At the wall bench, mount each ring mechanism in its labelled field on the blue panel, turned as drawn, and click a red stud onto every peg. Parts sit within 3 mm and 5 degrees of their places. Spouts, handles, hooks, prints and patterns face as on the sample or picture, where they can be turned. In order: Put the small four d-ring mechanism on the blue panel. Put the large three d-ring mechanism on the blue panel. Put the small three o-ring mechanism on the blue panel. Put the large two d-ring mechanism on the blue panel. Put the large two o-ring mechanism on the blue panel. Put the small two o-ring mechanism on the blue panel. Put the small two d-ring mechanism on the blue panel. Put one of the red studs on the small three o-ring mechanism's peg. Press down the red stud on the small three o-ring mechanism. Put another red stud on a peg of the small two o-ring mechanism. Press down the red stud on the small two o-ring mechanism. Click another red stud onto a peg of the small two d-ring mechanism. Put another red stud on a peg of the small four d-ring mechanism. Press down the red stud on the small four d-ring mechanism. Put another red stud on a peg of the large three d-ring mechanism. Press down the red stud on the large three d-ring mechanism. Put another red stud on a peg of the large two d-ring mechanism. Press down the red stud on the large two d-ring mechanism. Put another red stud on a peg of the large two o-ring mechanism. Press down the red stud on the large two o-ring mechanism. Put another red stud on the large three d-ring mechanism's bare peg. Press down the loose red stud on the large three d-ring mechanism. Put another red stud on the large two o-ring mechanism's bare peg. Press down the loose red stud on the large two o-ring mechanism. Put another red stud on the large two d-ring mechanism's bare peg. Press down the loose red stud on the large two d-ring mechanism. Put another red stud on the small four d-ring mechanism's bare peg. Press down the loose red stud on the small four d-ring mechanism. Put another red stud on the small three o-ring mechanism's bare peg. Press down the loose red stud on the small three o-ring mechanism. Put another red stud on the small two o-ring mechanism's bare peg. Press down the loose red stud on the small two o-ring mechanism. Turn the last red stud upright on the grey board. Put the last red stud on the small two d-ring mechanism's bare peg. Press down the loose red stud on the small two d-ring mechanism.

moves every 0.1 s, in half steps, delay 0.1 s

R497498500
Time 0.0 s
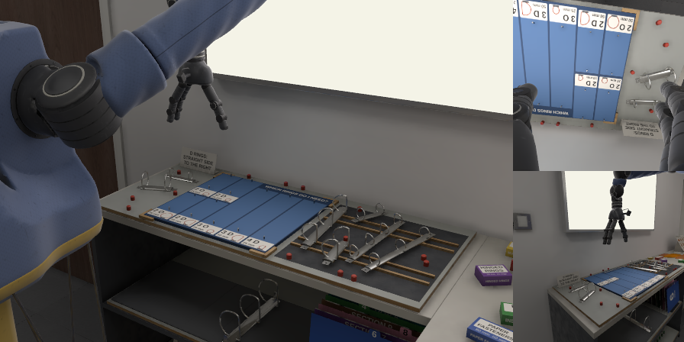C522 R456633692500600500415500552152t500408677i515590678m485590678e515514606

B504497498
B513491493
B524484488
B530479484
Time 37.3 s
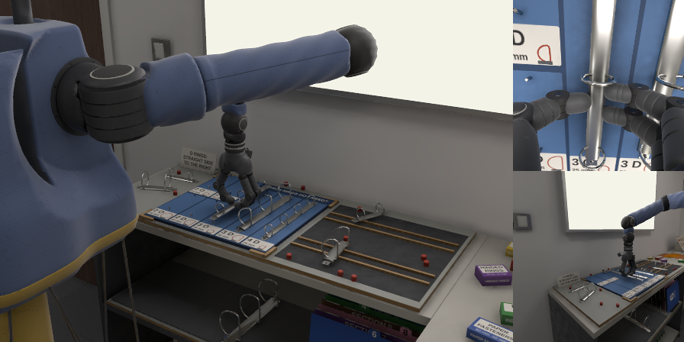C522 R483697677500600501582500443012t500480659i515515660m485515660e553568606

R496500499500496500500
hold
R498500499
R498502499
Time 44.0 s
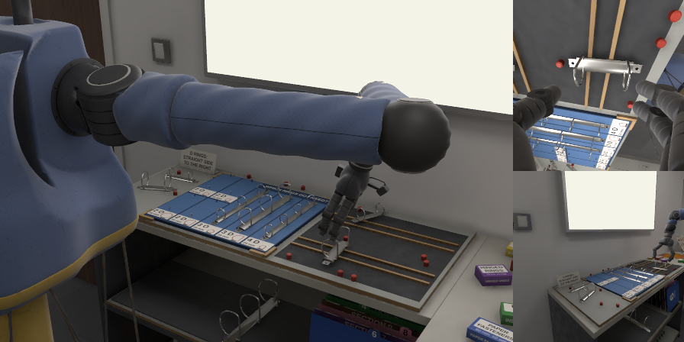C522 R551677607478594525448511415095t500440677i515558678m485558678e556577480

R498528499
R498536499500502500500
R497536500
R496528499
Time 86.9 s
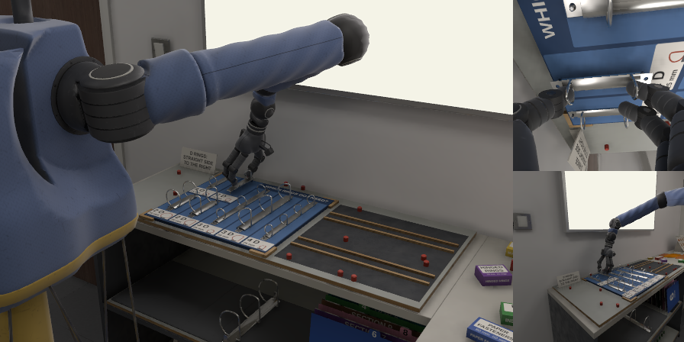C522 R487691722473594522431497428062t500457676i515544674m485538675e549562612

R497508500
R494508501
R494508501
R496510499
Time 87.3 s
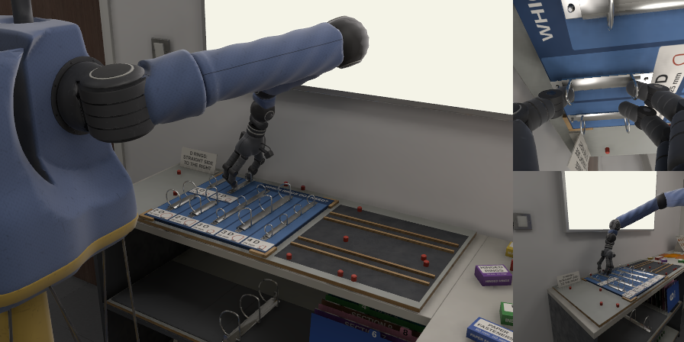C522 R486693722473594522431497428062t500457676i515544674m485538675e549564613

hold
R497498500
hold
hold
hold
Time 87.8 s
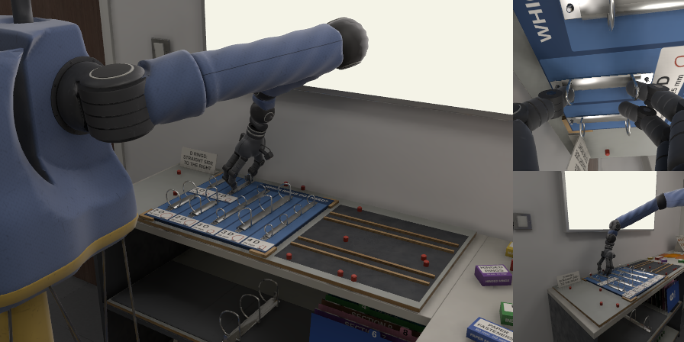C522 R486694722473594522431497428062t500457675i515544673m485538675e549565613

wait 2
Rm500500499
R497494500t500502500i500497500
R497492500t500500501i500500501m500500501
R497492500t500498501i500502503m500502504
R496492499t500497501i500503504m500503504
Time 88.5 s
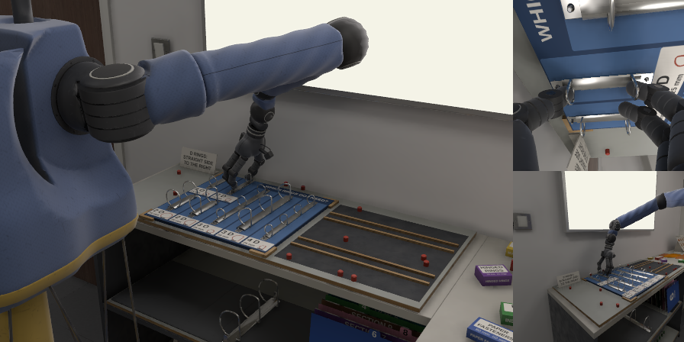C522 R486694722473594522431497428063t500456676i515544674m485538674e549564613

R496492499t500497501i500505504m500504503
Rt500491500i500513503m500510501
R494494501t500485500i500519502m500515501
R496492499t500489500i500517501m500513500
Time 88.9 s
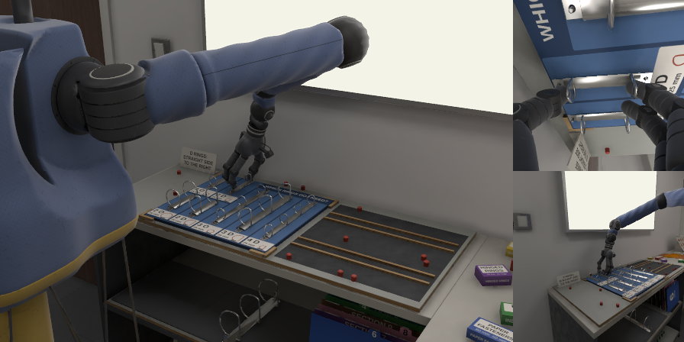C522 R487693722473594522431497427072t500451677i515547678m485544678e549564613

R498480499i500505500m500509500
R498468499i500499499m500504499
R497458500i500497499
R497458500
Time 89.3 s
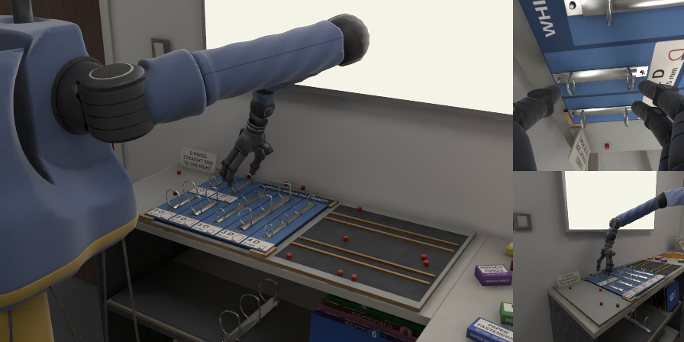C522 R486689722473594522431497428096t500440677i515560679m485557679e549562612

R498472499m500501500
R498490499
hold
hold
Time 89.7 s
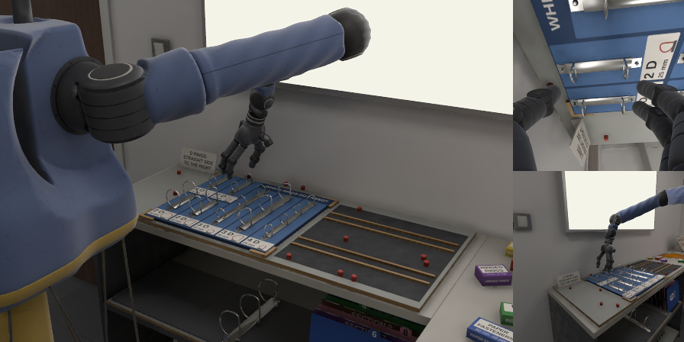C522 R486683722473594522431497428096t500440677i515559678m485558678e549559611

R486496499498502499500t500504499i500495500m500496500
R470494496497504497500t500511500i500488500m500488500
R455492495497506495500t500511500i500488498m500488499
R447492493497508495500t500509497i500488492m500488493e479488529
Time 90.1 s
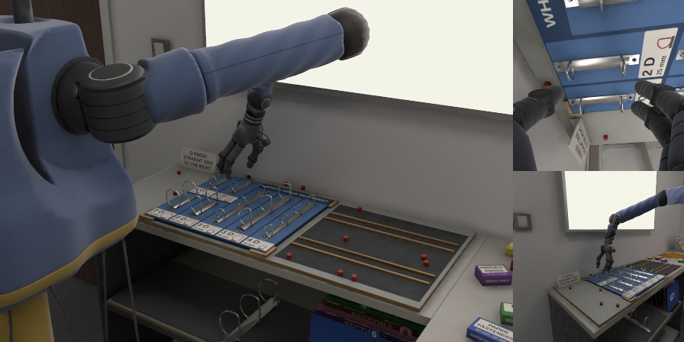C522 R484683722474594521430496429087t500445677i515554678m485554678e548559612

R437490493495510493500t500510489i500487485m500488485e474484536
R429488492493512492500t500511484i500488485m500488484
R425488491493512492500t500512486i500489491m500490490
R425488491493512492500t500509492i500490496m500490496
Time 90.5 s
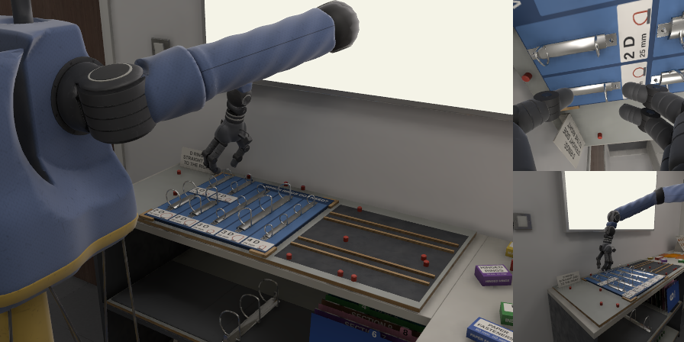C522 R471682720480596520425498434054t500459667i515535664m485536664e543555620

R425488491493512492500i500494499m500491499
R424490490492510494500t500503499i500495499m500494499
R424490493492512494500t500503500i500495500m500495500e453490552
R425494491492512494500t500506500i500495500m500496500e449490554
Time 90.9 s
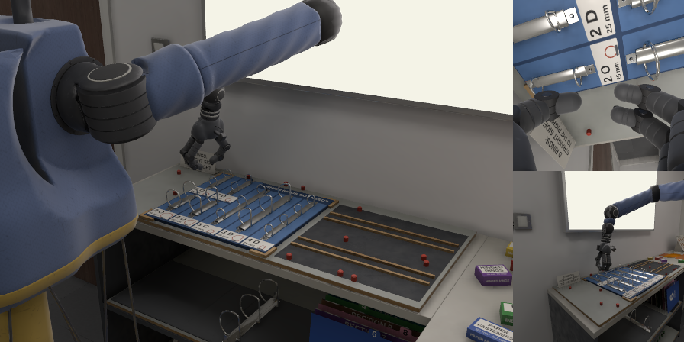C522 R455680718486598517419499441035t500469658i515526660m485525660e534553630

R428502491492512494500e446496554
R429514492494512495500t500504500
R439528492494510495500t500503500
R453538495494510495500t500500499i500499500m500499500
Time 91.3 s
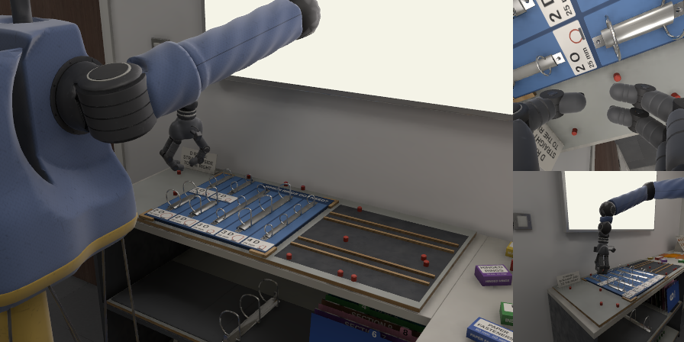C522 R440681717492599512414499450025t500474658i515522660m485522660e522552642

R467544496494510495500t500502500i500500501m500501500
R477544497494508495500i500501500m500501500
R486538499495506496500i500501500
R493532499498504499500i500500499
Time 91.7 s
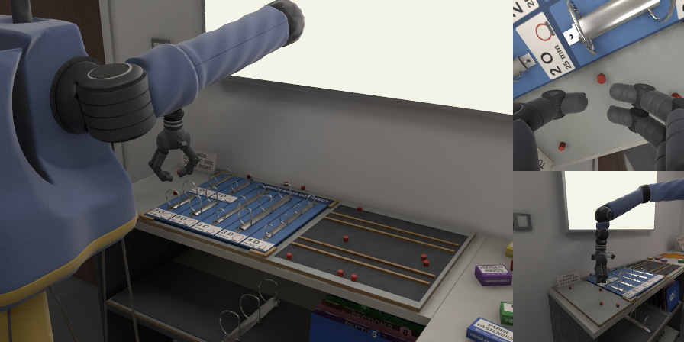C522 R432690716496600508410500456023t500476658i515522660m485522660e514558651

R496524499
R497518497m500499500
Re495500503
hold
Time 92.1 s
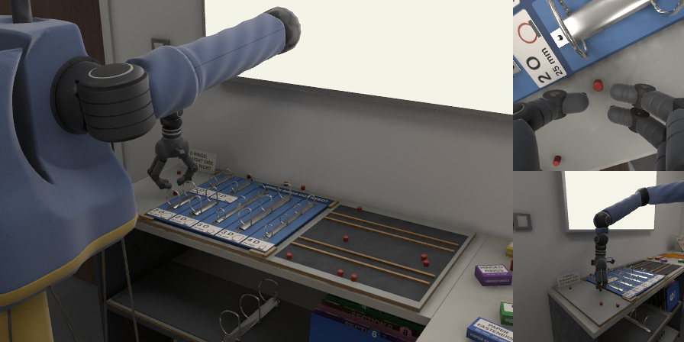C522 R431697715497600507409500458022t500477658i515522660m485522660e513563652

R497496500
hold
hold
hold
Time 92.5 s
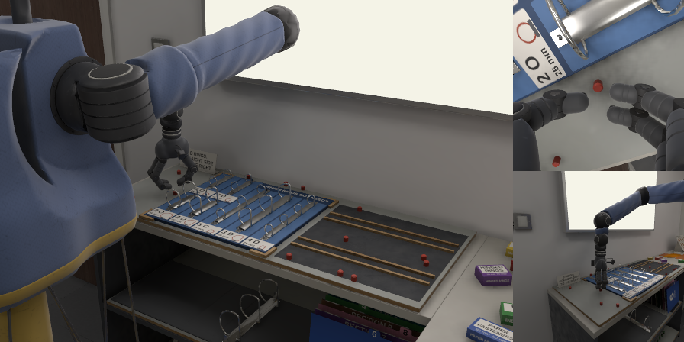C522 R431697716497600507409500457022t500477658i515522660m485521660e512562652

R497506500t500505500i500496500m500495500
R497514500
R498518499i500496501m500495500
R498516499t500503500i500496501m500495500
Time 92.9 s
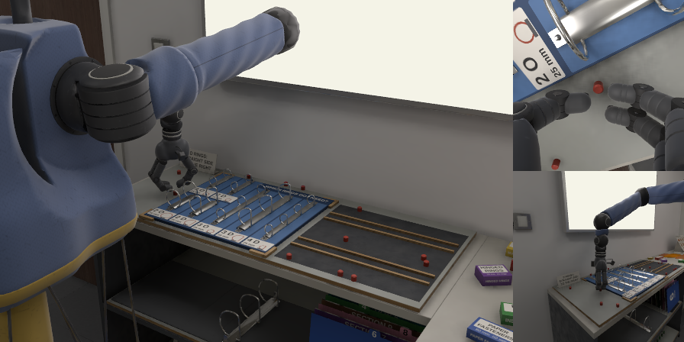C522 R431698716497600507409500458015t500481658i515519660m485518660e512563653

R498512499t500503500i500495500m500495500
R498506499t500503500i500495500m500495500
R498502499t500504500i500495500m500495500
Rt500504500i500495500m500495500
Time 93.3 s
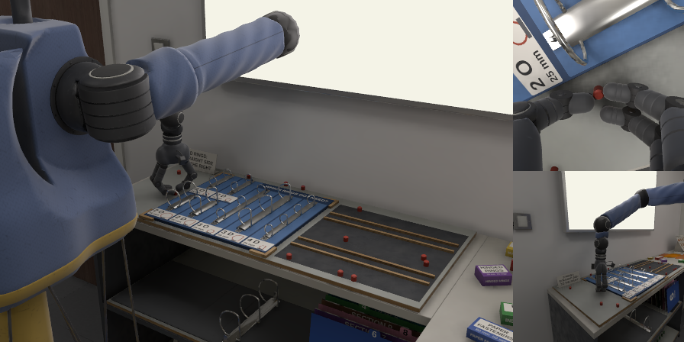C522 R432702716497600507409500458006t500484659i515514660m485512660e512565653

Rt500500499i500498499m500499499
Rt500503497i500495497m500498498
Rt500507495i500493495m500496497
Rt500508495m500496497
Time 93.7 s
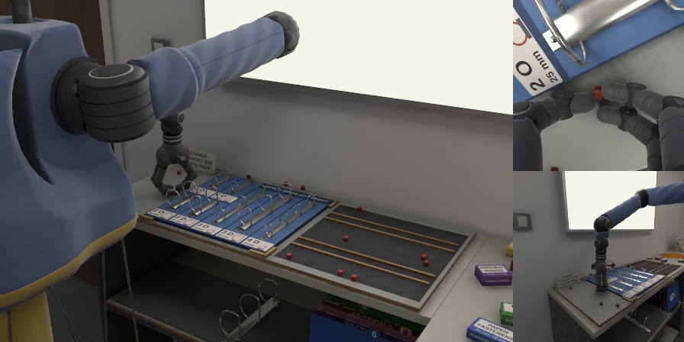C522 R432702716497600507409500458004t500485659i515513661m485509659e512566653

Rt500509495i500491495m500495498
Ri500490495
R496496499t500508496
R497482500i500489495
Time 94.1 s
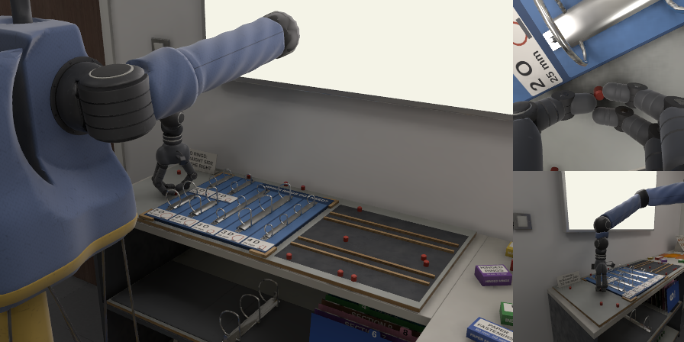C522 R432702716497600507409500458000t500486658i515514661m485503657e512566653

R503466500498502499500
R517448498498514499500t500508496i500487494m500499500
R530438498500526500500
R547446499500532500500
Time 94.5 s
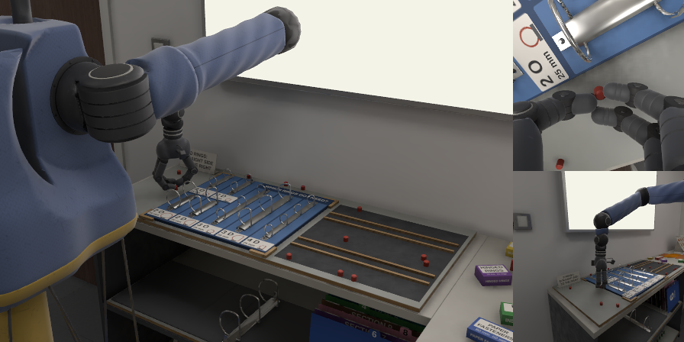C522 R433695715498600507408500462000t500487658i515514662m485503657e513562651

R561462498500536500500e539480465
R568476498500536500500
R571486498498536499500
R574496498498536499500
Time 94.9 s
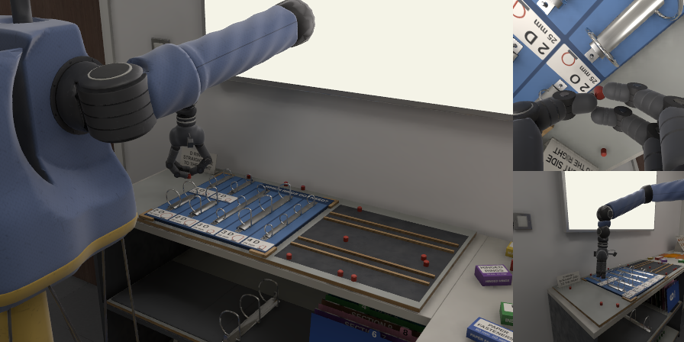C522 R446686715499600508401500487000t500487659i515514662m485502657e522557644

R574498498500534500500t500508496i500486493m500499500
R575498496500534500500
R575496496500536497500e532504467
R574498498500536497500e532504467
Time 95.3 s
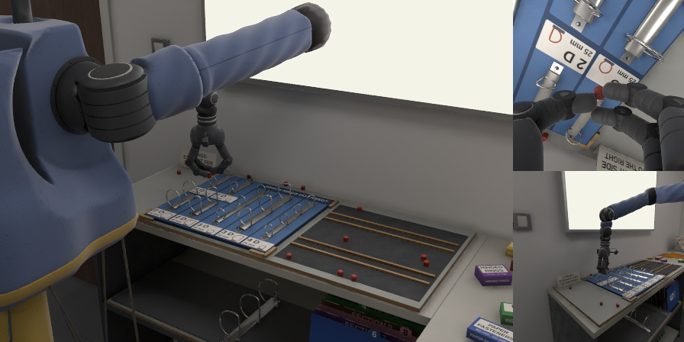C522 R463686715501600507401500514000t500487659i515514662m485502657e531559635

R572498499500536500500e528506469
R575498499500536500500
R574498498501534498500
R575498496500534497500
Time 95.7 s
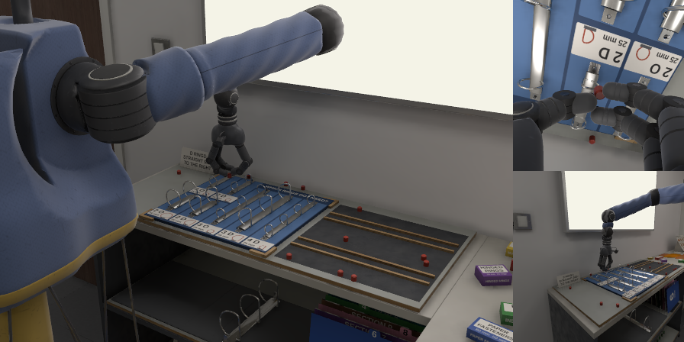C522 R480686714502600507408500540000t500487659i515514662m485502657e537559628

R575500496500536497500i500486491
R574504498500536500500
R571512498500536500500e521516474
R561524498501532498500
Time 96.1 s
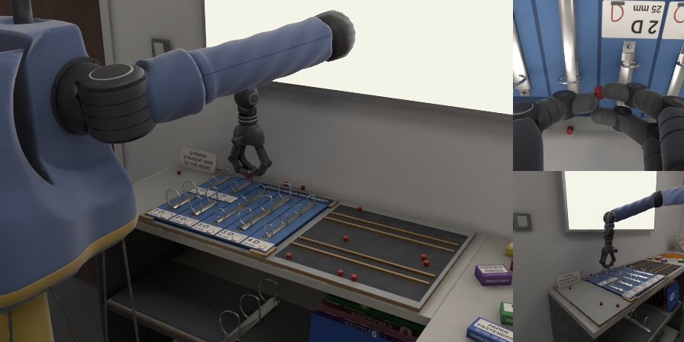C522 R497687714504600506423500563000t500487659i515514662m485502657e543562621

R547532499500528497500
R528532497500518500500
R511524499
R501512498
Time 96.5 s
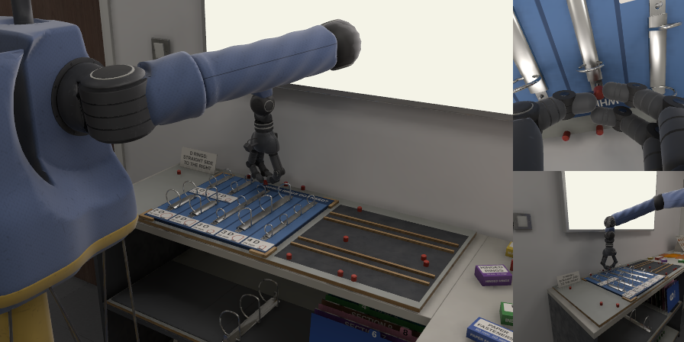C522 R509693714505600505437500578000t500487659i515514662m485502657e546567618

hold
hold
hold
R497498500
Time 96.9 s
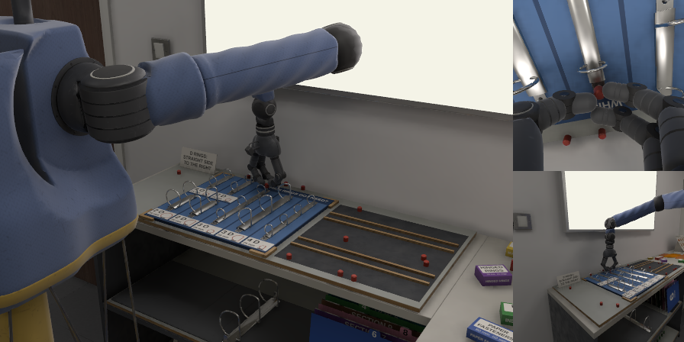C522 R509695713505600505437499578000t500487659i515514662m485502657e546568618

R497500500
R497502500
R497502500
R498504499
R498506499
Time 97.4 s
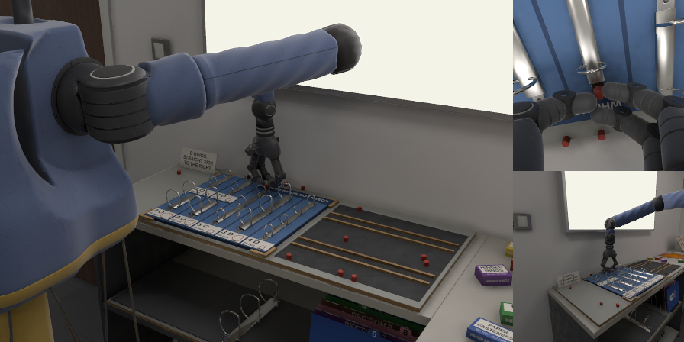C522 R509696714505600505437499578000t500487659i515514662m485502657e546569618

R498506499
R498506499
R498504499
hold
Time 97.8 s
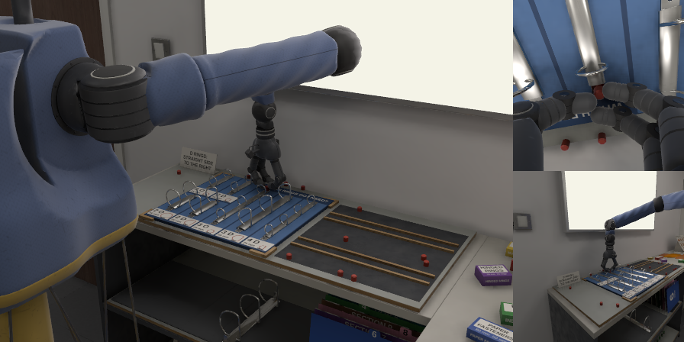C522 R509698713505600505437499578000t500486659i515514662m485502657e546570618

hold
R497500500t500504498i500493496
R497496500t500499500i500499500
R498490499t500498500i500501500m500502500
R498484499t500497500i500503500m500503500
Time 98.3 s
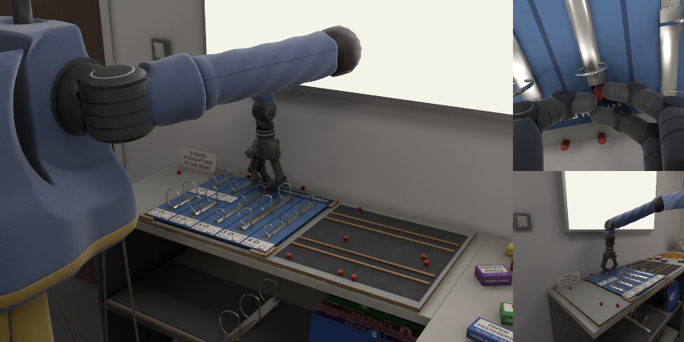C522 R509698714505600505437499578000t500486660i515514662m485502657e546570618

R505482497t500496500i500505500m500505500
R513486493t500495499i500506499m500513501e505490491
R520494491t500497499i500503499m500512502
R520500491i500500499m500510503
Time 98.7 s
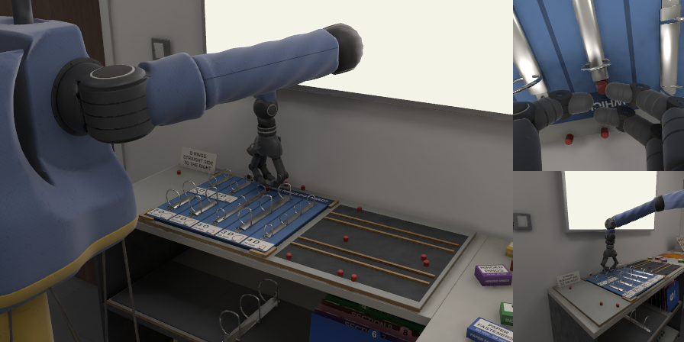C522 R511695713505600505437499578009t500482659i515518661m485508657e547568617

R512504494
R501508498
R497510500
R497510500
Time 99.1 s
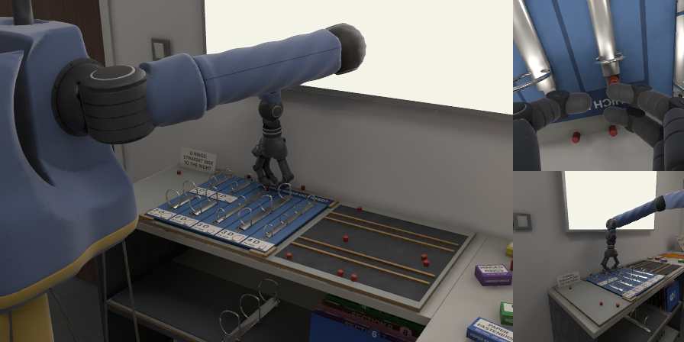C522 R514696712505600505437499578015t500480659i515518660m485517660e548568615

R498514499
R498516499i500502503
R500520497
R500522497i500504505
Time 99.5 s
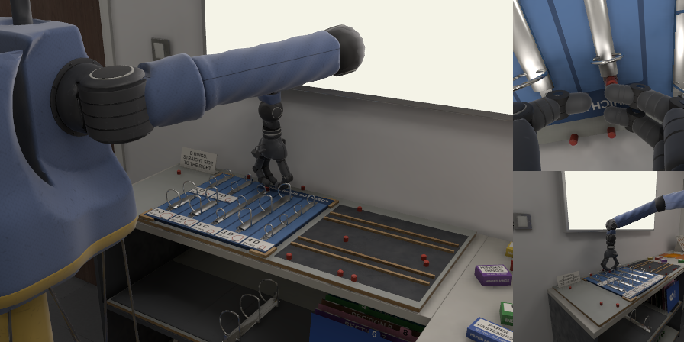C522 R514697713505600505437499578014t500480659i515516656m485517660e547569616

R501524496i500505507
R501524496i500506509
R501524496i500507510
Ri500508512
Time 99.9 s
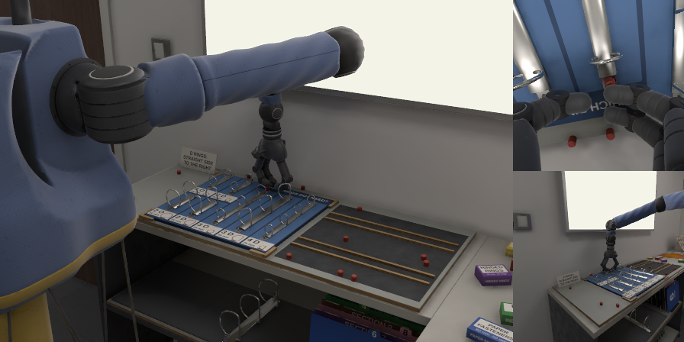C522 R514698713504600506437498578014t500480659i515515654m485517660e548570616

Ri500509513
Ri500510514
R503520493t500497500i500516514m500504500
R502508491i500518513
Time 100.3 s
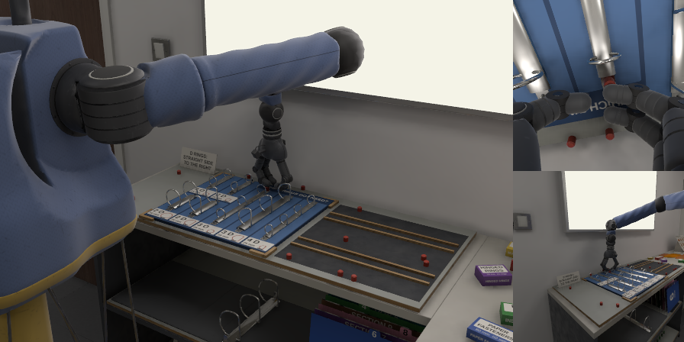C522 R513698713503600506437498578013t500480659i515514655m485518660e548571616

R501494493i500519513
R492478507i500519511
R480464528502498494500i500518509e481476526
R465462554507498488500e465476549
